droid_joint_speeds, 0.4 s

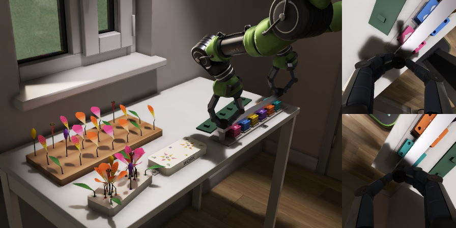R joints 8 2 68 -29 -97 -46, 387 -316 76, 1 0 -100, 74 67 1, 21, tips 0 -20 144, 12 18 146, -12 18 145. L joints -16 5 64 30 -95 47, 388 75 75, 1 0 -100, -82 -57 -1, 20, tips 0 20 144, 12 -18 145, -12 -18 146. Torso joints 835. Base. Camera -185 1027 608, 58 -70 -43, -76 -65 4

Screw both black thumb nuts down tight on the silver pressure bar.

[0.36, 0.13, -0.16, 1.11, -0.29, 1.67, 0.95, 0.000, 0.000, 0.000, 0.000, 0.000, 0.000, 0.000, 0.000, 0.000, -0.33, 0.13, -0.17, -1.11, -0.28, -1.69, 0.95, 0.000, 0.000, 0.000, 0.000, 0.000, 0.000, 0.000, 0.000, 0.000, 0.000, 0.000, 0.000, 0.000]
